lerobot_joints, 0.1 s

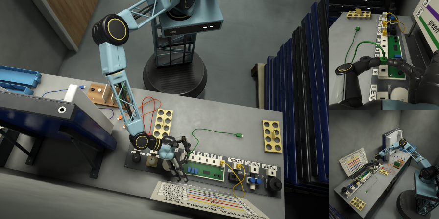R joints 50 71 45 81 22 48 -25, 854 -93 114, 30 80 -53, 94 -35 1, 13, tips 0 -21 157, 30 126 156, 0 16 159, -30 126 155. Torso joints 466. Base. Camera 993 -209 1140, -36 3 -93, 15 99 -3
{"j1.pos": 50.1, "j2.pos": 70.6, "j3.pos": 44.6, "j4.pos": 80.9, "j5.pos": 21.9, "j6.pos": 47.6, "j7.pos": -24.6, "grip.pos": 9, "thumb_x.pos": 0.0, "thumb_y.pos": -20.6, "thumb_z.pos": 157.4, "index_x.pos": 30.3, "index_y.pos": 125.8, "index_z.pos": 155.9, "middle_x.pos": 0.0, "middle_y.pos": 15.7, "middle_z.pos": 159.1, "ring_x.pos": -30.3, "ring_y.pos": 126.3, "ring_z.pos": 155.3, "t1.pos": 466.0, "forward.pos": 0.0, "left.pos": 0.0, "turn_left.pos": 0.0}

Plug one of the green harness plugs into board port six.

{"j1.pos": 51.1, "j2.pos": 73.4, "j3.pos": 45.4, "j4.pos": 80.1, "j5.pos": 23.1, "j6.pos": 46.9, "j7.pos": -25.7, "grip.pos": 0, "thumb_x.pos": 0.0, "thumb_y.pos": -2.2, "thumb_z.pos": 146.1, "index_x.pos": 30.3, "index_y.pos": 125.7, "index_z.pos": 156.0, "middle_x.pos": 0.0, "middle_y.pos": -12.5, "middle_z.pos": 140.8, "ring_x.pos": -30.3, "ring_y.pos": 126.6, "ring_z.pos": 155.0, "t1.pos": 466.3, "forward.pos": 0.0, "left.pos": 0.0, "turn_left.pos": 0.0}
